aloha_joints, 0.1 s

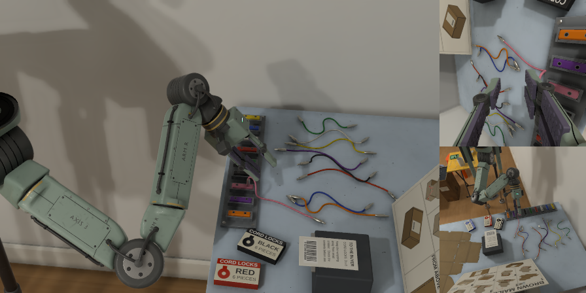R joints 39 63 -60 123 33 -115 -35, 774 46 105, 64 -15 -75, -75 8 -66, 36. Torso joints 603. Base. Camera 575 -969 1015, 8 76 -64, 99 -10 0
[0.681, 1.098, -1.054, 2.147, 0.578, -2.013, -0.603, 0.30, 0.603, 0.000, 0.000, 0.000]

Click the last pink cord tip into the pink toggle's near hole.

[0.661, 1.167, -1.005, 2.005, 0.743, -2.019, -0.193, 0.30, 0.602, 0.000, 0.000, 0.000]
